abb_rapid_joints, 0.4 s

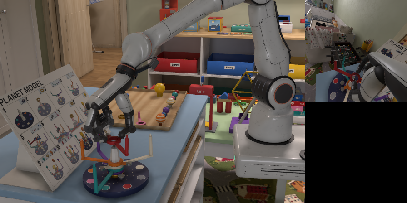R joints -26 9 109 28 37 -42, 544 359 127, -15 21 -96, 80 60 0, 19, tips 24 39 155, 24 93 156, 9 64 89, -15 61 80, -31 60 72. Torso joints 358. Base. Camera 268 1311 590, 16 -93 -33, -99 -16 -2
MoveAbsJ [-25.8,9.2,108.8,28.0,36.8,-42.2], vmax, fine, tool0;
g_MoveTo 19.0;
Set_thumb [24.4,38.6,155.0];
Set_index [24.2,93.5,156.3];
Set_middle [9.2,64.2,88.9];
Set_ring [-14.7,61.0,79.6];
Set_little [-31.3,59.6,72.4];
Set_torso [358.2];
Set_base [0.0,0.0,0.0];

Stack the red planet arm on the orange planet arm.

MoveAbsJ [-25.4,11.7,111.1,34.7,33.2,-48.5], vmax, fine, tool0;
g_MoveTo 3.8;
Set_thumb [25.3,51.6,150.0];
Set_index [25.6,81.5,151.4];
Set_middle [9.2,64.2,88.8];
Set_ring [-15.0,61.5,79.2];
Set_little [-30.6,59.6,72.4];
